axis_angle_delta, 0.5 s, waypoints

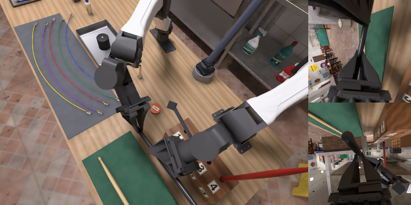R 435 159 956, -1 87 -49, -99 -6 -10, 13. L 430 239 971, 77 -14 -63, -60 18 -78, 13. Camera 509 314 1471, -28 -37 -88, -87 48 8

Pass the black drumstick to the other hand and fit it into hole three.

right position: 0.0 0.0 -0.2; gripper: 4.4
left position: 0.1 0.0 0.0; gripper: 0.8
